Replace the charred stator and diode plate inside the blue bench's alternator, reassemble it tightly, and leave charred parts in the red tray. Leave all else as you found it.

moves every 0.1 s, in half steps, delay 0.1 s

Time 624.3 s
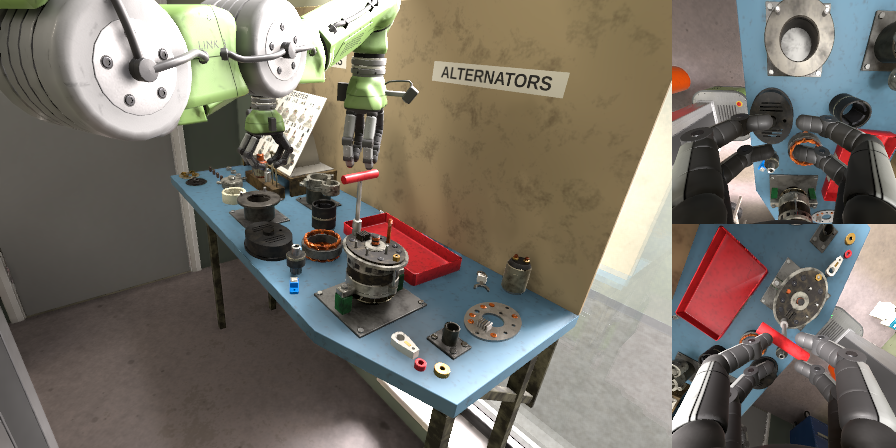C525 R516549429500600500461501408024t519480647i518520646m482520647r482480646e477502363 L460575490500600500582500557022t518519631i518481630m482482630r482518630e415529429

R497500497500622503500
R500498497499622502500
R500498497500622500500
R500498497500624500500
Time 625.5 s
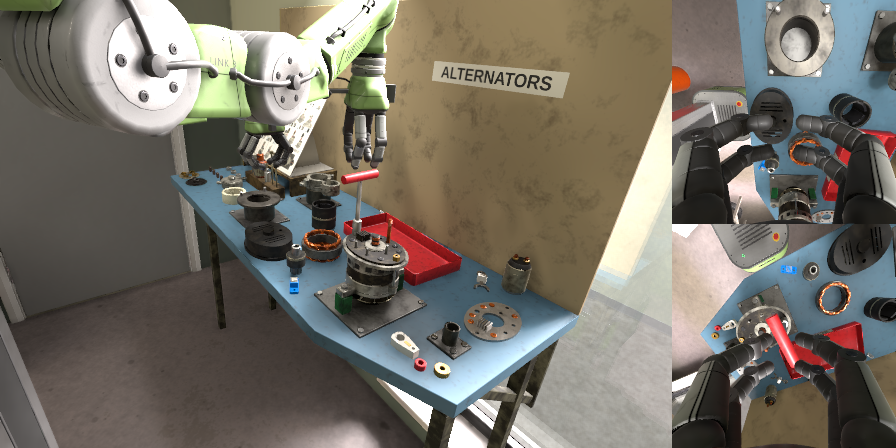C525 R515549429500600500490500599024t519480647i518520646m482520647r482480646e478509365 L460575490500600500582500557022t518519631i518481630m482482630r482518630e415529428

R500498497500620500500e502498501
R498498496500600500500
R498498496500578500500
R500500497500546500500
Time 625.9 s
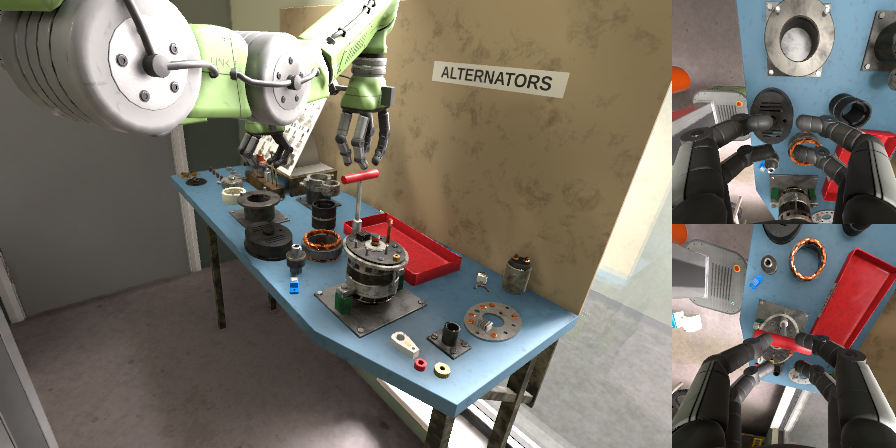C525 R515549429500600500566500575024t519480647i518520646m482520647r482480646e478509365 L460575490500600500582500557022t518519631i518481630m482482630r482518630e415529428

R500498497e502498501
Re501496498
hold
hold
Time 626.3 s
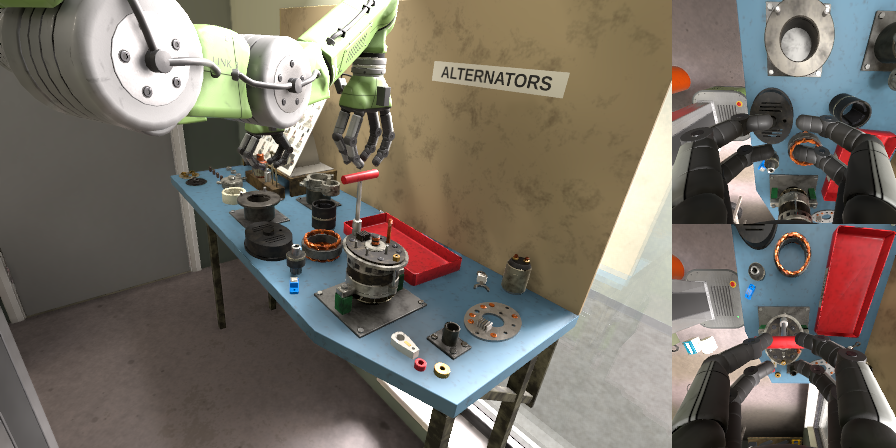C525 R516549429500600500580500560024t519480647i518520646m482520647r482480646e478510365 L460575490500600500582500557022t518519631i518481630m482482630r482518630e415529428

hold
R500516497
R500532497
R498540496502494501500
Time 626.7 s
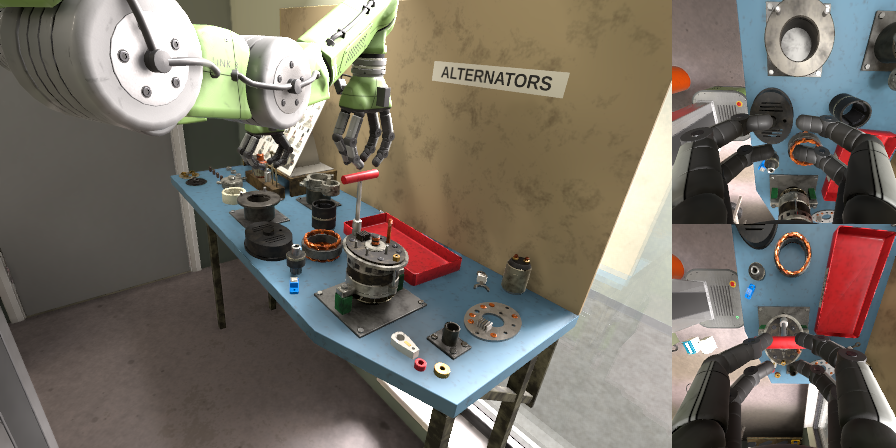C525 R516550429500600500580500560024t519480647i518520646m482520647r482480646e478511365 L459575490500600500582500557022t518519631i518481630m482482630r482518630e415529428

R498534496503480500500
R500522497501444498500
R500506497501410498500
R500500497500390500500
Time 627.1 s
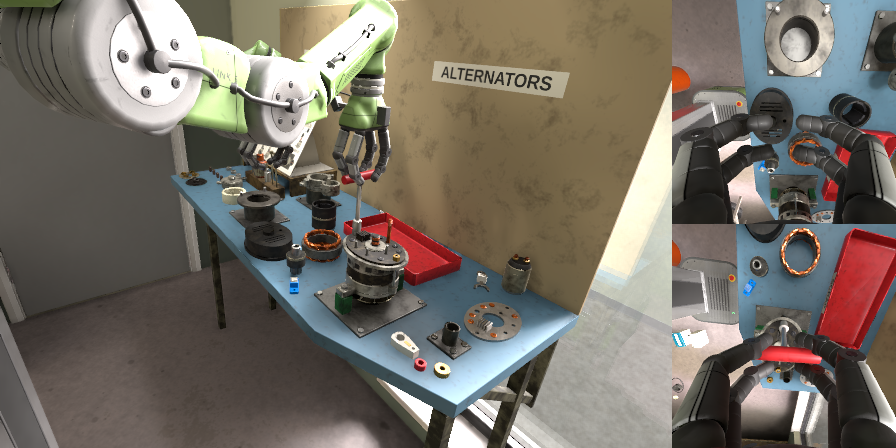C525 R515557429500600500567500574024t519480647i518520646m482520647r482480646e478515364 L460575490500600500582500557022t518519631i518481630m482482630r482518630e415529428

R498500496500384500500
R500498497500384500500
R500498497501384498500
R500498497501384498500
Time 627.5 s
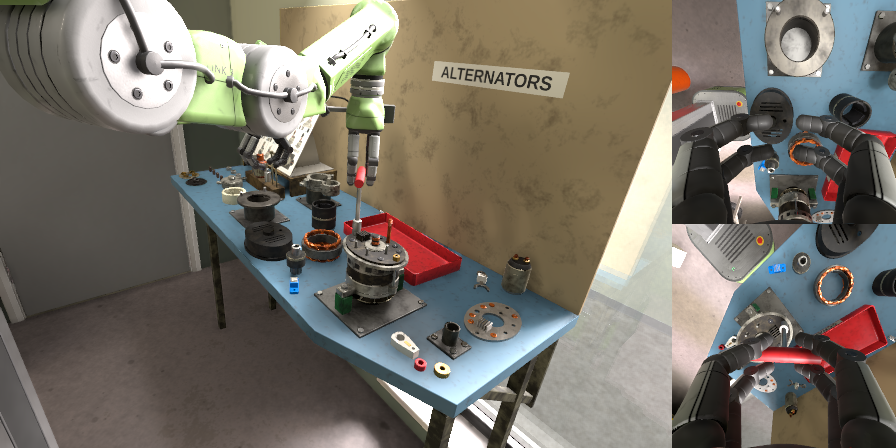C525 R515558429500600500493500600024t519480647i518520646m482520647r482480646e478512364 L459575490500600500582500557022t518519631i518481630m482482630r482518630e415529428

R498498496500384500500
R498498496498384499500
R500500497500384497500
R500500497501384498500
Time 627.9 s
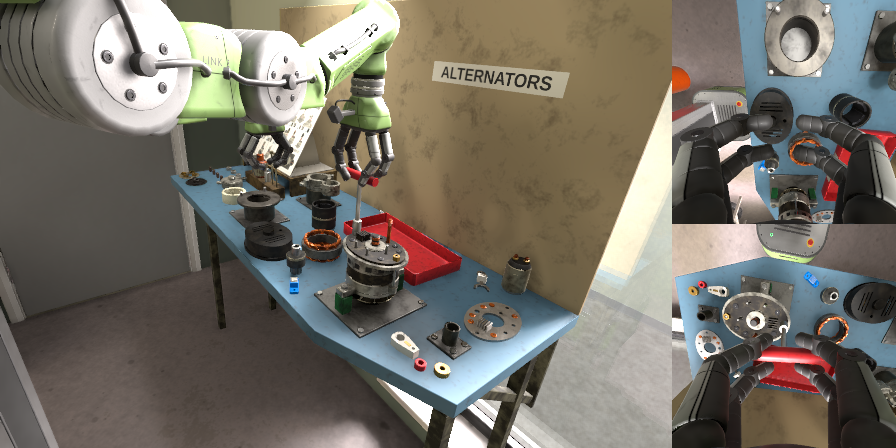C525 R515557429500600500421500562024t519480647i518520646m482520647r482480646e477508363 L460575490500600500582500557022t518519631i518481630m482482630r482518630e415529428

R500498497500384500500
R500498497500382500500
R498498496500382500500
R498498496501384498500
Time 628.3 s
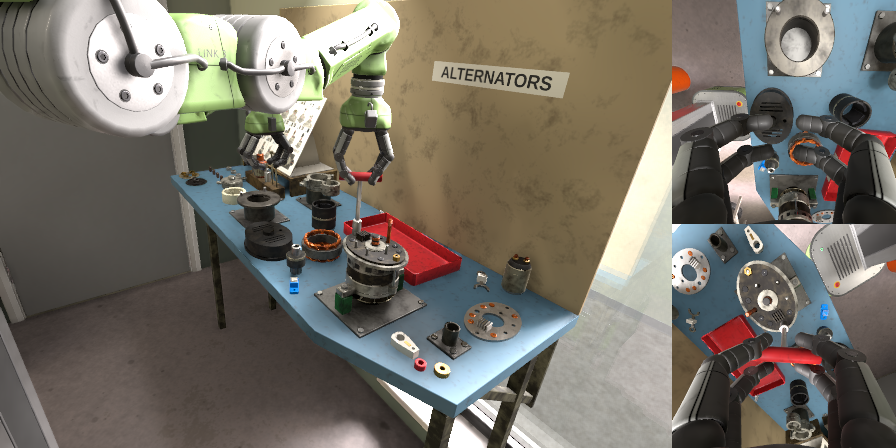C525 R515558429500600500401500483024t519480647i518520646m482520647r482480646e477505363 L460575490500600500582500557022t518519631i518481630m482482630r482518630e415529428

R500498497501384498500
R500498497501384498500
R500498497500384500500
R498500496500384500500
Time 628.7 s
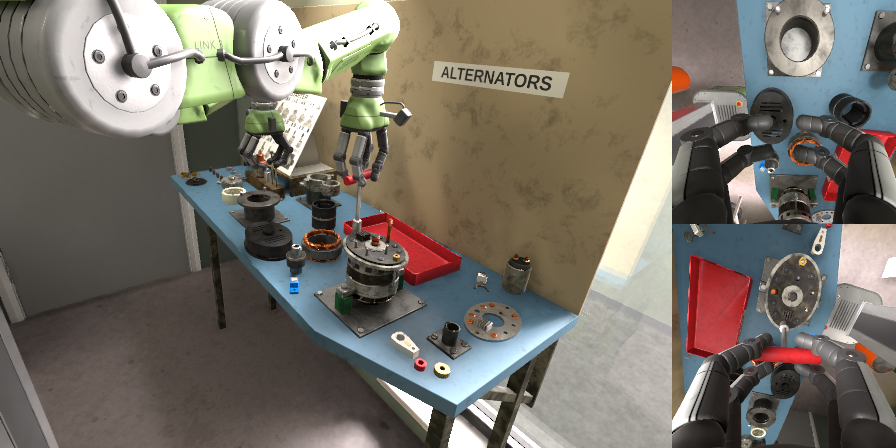C525 R516557429500600501447501415024t519480647i518520646m482520647r482480646e477502362 L460575490500600500582500557022t518519631i518481630m482482630r482518630e415529428

R500498497501384498500e502496501
R498498496501384498500
R500498497501388498500e500502503
R500498497500408500500e503504503 Le502492501
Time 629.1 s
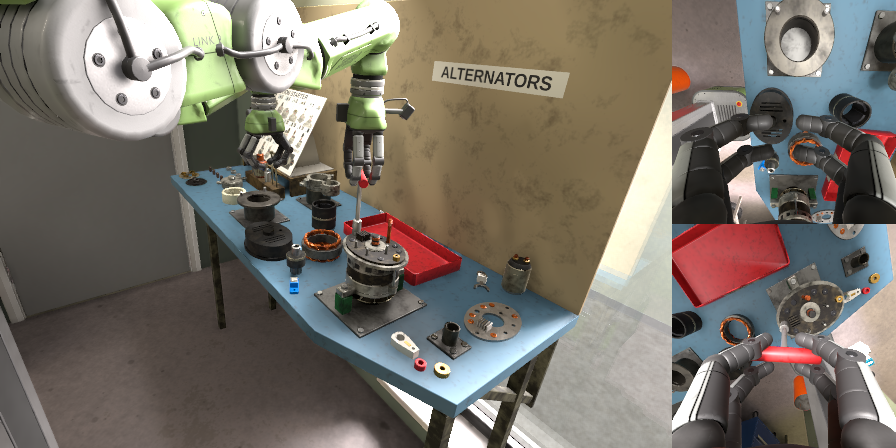C525 R515558429500600501527501404024t519480647i518520646m482520647r482480646e476500362 L460575490500600500582500557022t518519631i518481630m482482630r482518630e415529428

R500496497500436500500
R500488497500478500500
R498478496500514500500
R500462497500534500500
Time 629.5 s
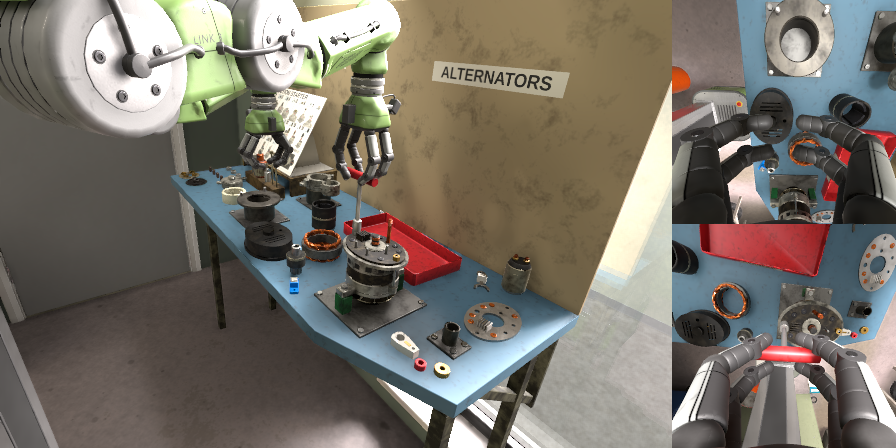C525 R515557429500600500567500426024t519480647i518520646m482520647r482480646e477500362 L460575490500600500582500557022t518519631i518481630m482482630r482518630e415528428

R498456496500546500500
R500468497500572500500
R500486497500602500500
R500498497500616500500e503512505
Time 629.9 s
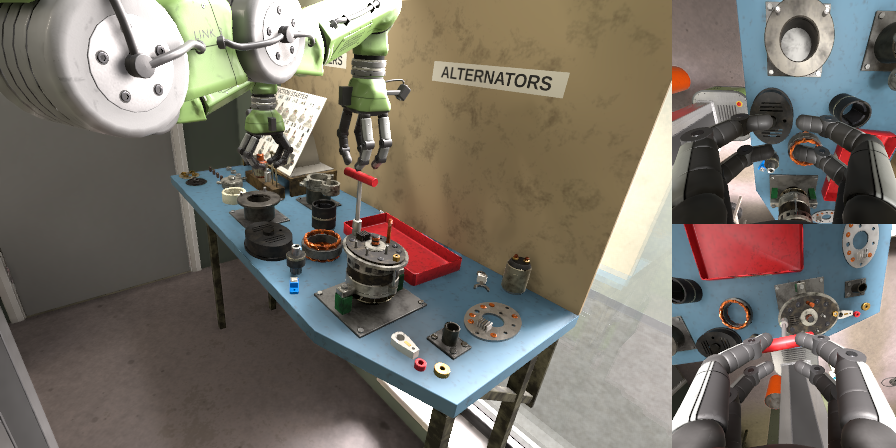C525 R515549429500600501538501407024t519480647i518520646m482520647r482480646e477498362 L460575490500600500582500557022t518519631i518481630m482482630r482518630e415528428

R500498497500620500500
R498498496500620500500
R498498496500620500500
R500500497502620501500
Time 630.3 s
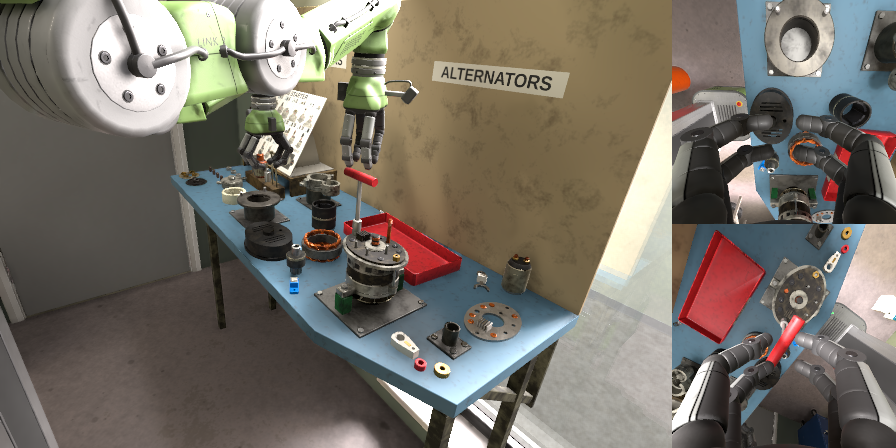C525 R516549429500600500455500411024t519480647i518520646m482520647r482480646e477501363 L460575490500600500582500557022t518519631i518481630m482482630r482518630e415528428

R500500497502620501500
R500500497499620502500
R500498497499620502500
R500498497500620500500
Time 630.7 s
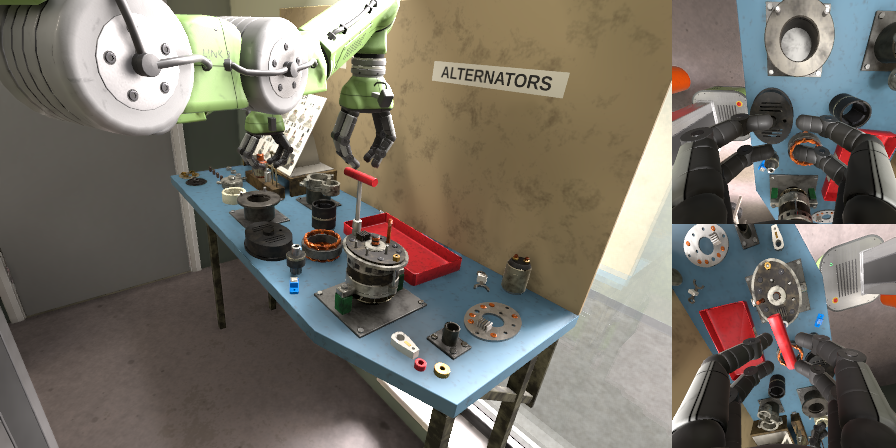C525 R515549429500600500403500476024t519480647i518520646m482520647r482480646e478506364 L460575490500600500582500557022t518519631i518481630m482482630r482518630e415528428

R498500496502620501500
R497498497502620501500e503506503 Le502502501
R500498497500620500500e503498503
R500498497500618500500e503498503
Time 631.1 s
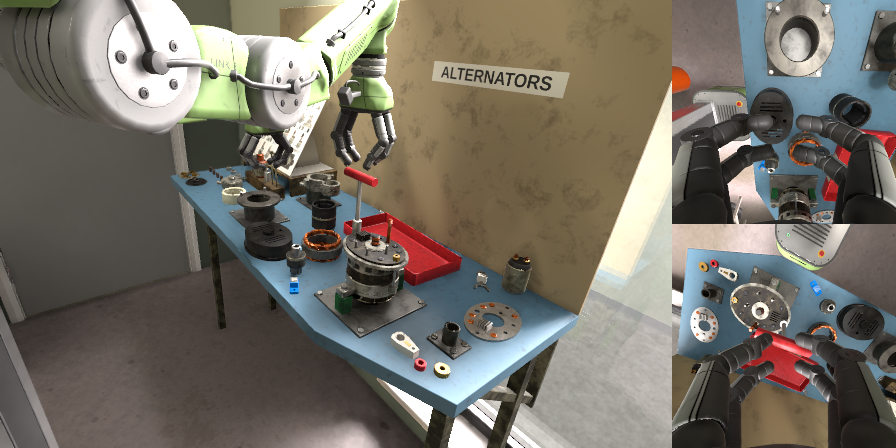C525 R515549429500600501419500559024t519480647i518520646m482520647r482480646e478510365 L460575490500600500582500557022t518519631i518481630m482482630r482518630e415528428

R498500496502620501500e503500503
R500498497502620501500e503500503
R500500497500620500500e505500504
R500498497500620500500e505500504
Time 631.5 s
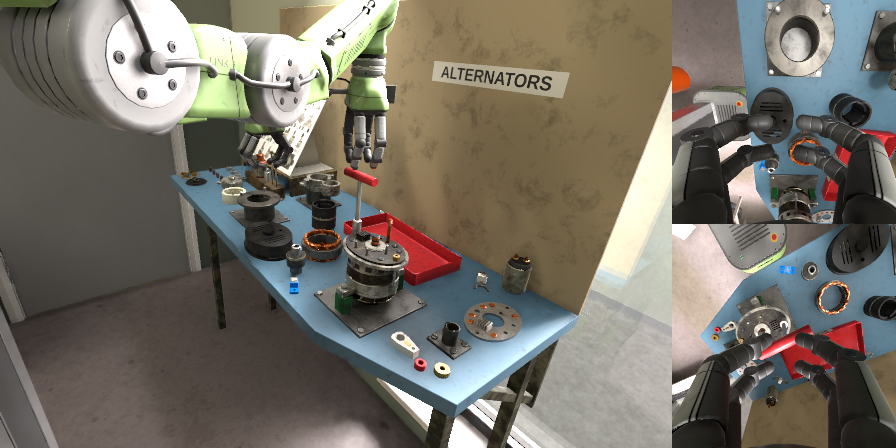C525 R515549429500600501491499600024t519480647i518520646m482520647r482480646e478510365 L460575490500600500582500557022t518519631i518481630m482482630r482518630e415529428

R498498496502618501500e503500503
R498498496502600501500
R498498496500576500500
R500498497500542500500
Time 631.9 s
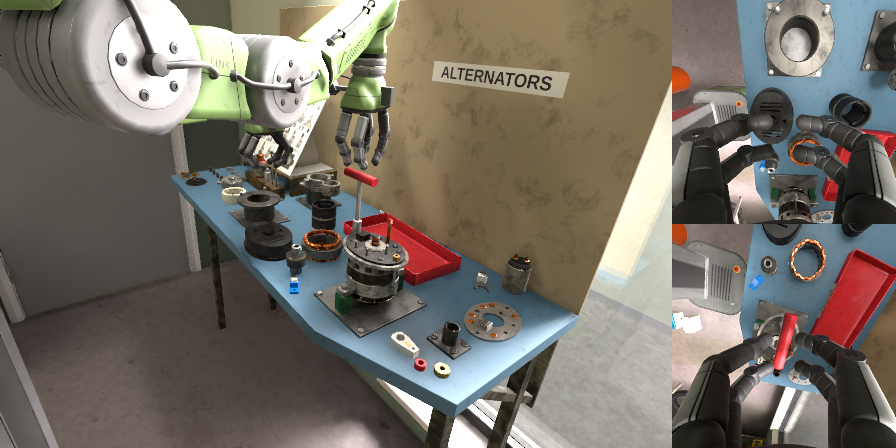C525 R515549429500600501566500575024t519480647i518520646m482520647r482480646e478510365 L460575490500600500582500557022t518519631i518481630m482482630r482518630e415529428

R500500497500516500500
hold
hold
R498514496
